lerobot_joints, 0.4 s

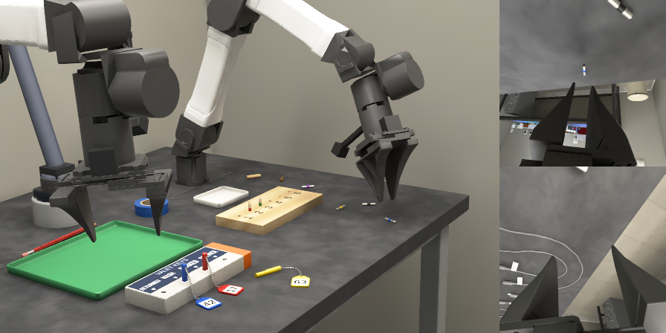R joints -2 27 62 85 91 51, 444 -285 155, 10 -3 -99, 80 60 7, 75. L joints -3 22 98 33 73 -32, 500 295 46, 45 -28 -85, 54 84 2, 22. Camera 1117 -959 495, -56 78 -27, 81 58 -3
{"right_j1.pos": -2.3, "right_j2.pos": 27.3, "right_j3.pos": 62.2, "right_j4.pos": 84.6, "right_j5.pos": 91.4, "right_j6.pos": 51.0, "right_grip.pos": 100, "left_j1.pos": -3.1, "left_j2.pos": 21.9, "left_j3.pos": 98.1, "left_j4.pos": 32.8, "left_j5.pos": 72.5, "left_j6.pos": -32.0, "left_grip.pos": 29}

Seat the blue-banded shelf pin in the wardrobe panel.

{"right_j1.pos": -2.3, "right_j2.pos": 27.3, "right_j3.pos": 62.2, "right_j4.pos": 84.6, "right_j5.pos": 91.4, "right_j6.pos": 51.0, "right_grip.pos": 100, "left_j1.pos": -5.8, "left_j2.pos": 18.4, "left_j3.pos": 113.7, "left_j4.pos": 10.8, "left_j5.pos": 65.4, "left_j6.pos": -29.7, "left_grip.pos": 29}
